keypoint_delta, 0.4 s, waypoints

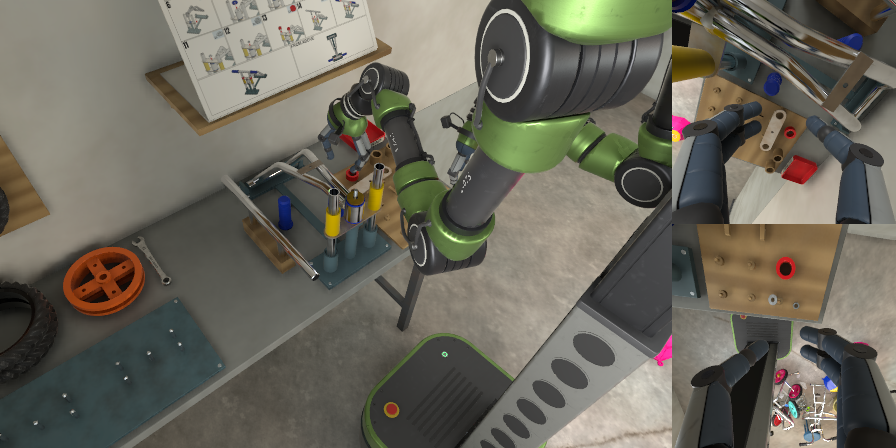R 329 806 840, -1 100 1, 63 0 78, 35, tips 0 -26 145, 12 26 147, -12 26 147. L 46 764 833, -2 100 -1, -88 -2 47, 49, tips 0 34 146, 12 -32 147, -12 -32 146. Base. Camera 960, 3 77 64, 100 -4 0

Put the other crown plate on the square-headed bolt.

R514511508510499500500499496i500499500m500499500 L580616604520501520491499483t500500500i500499500m500500500 B500500500
